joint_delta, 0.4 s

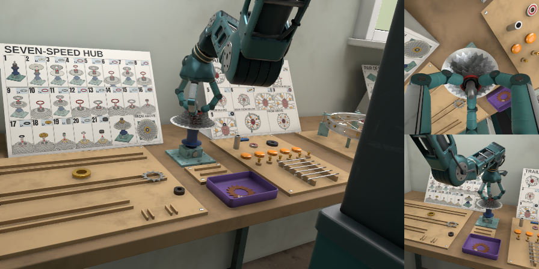R joints 23 28 79 24 -75 138, 564 -167 127, 1 -6 -100, -95 -31 1, 34, tips 0 -26 136, 20 12 137, -24 14 136. Torso joints 776. Base. Camera -198 317 367, 79 -53 -32, -52 -84 11

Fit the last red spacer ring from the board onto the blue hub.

R501500499500501499503t500498500i501501500m499501500 B500500500
